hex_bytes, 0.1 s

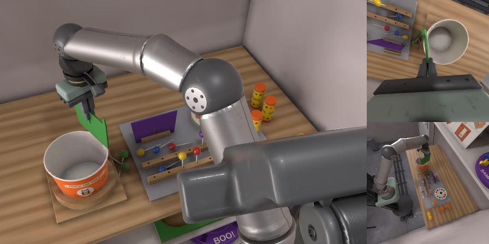R -225 693 657, 0 100 0, -71 0 -70, 4. Camera 944, 2 74 67, 100 -3 0

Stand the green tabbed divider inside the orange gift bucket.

8438D27FE800809915FFF
